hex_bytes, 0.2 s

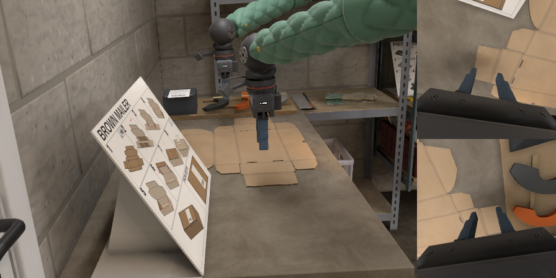R 37 362 1526, 0 100 0, 1 0 100, 42. L 105 362 1025, 1 100 0, 0 0 100, 44. Base. Camera 463, -2 32 95, 100 6 0

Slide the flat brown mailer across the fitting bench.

8048039168057F9800FBDA0280D9937FD80680AF69800800800
